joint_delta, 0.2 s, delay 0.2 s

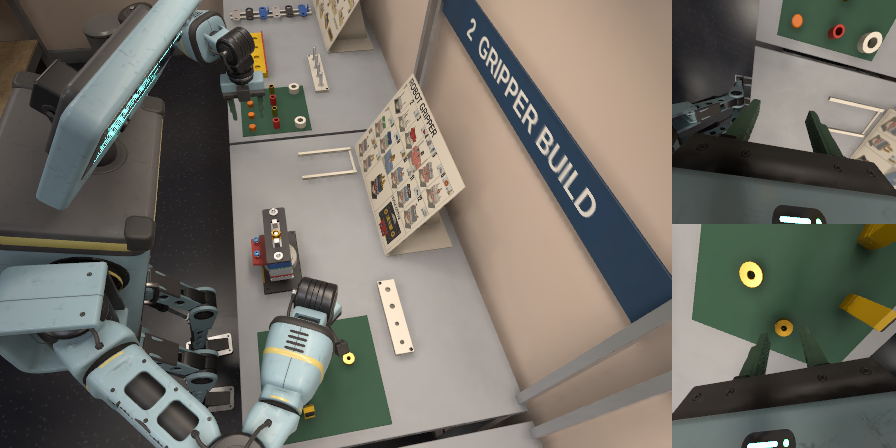R joints 102 53 -93 117 -100 84 -64, 426 -237 44, -1 -1 -100, -77 -63 1, 41. L joints 127 89 -97 132 -84 96 -47, 328 398 169, 1 -1 -100, 100 0 1, 64. Torso joints 449. Base. Camera 384 -565 971, 13 56 -82, 98 -18 3

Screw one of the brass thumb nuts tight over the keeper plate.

R488501501495490496490500 L498499498500498498500500 T501 B500500500
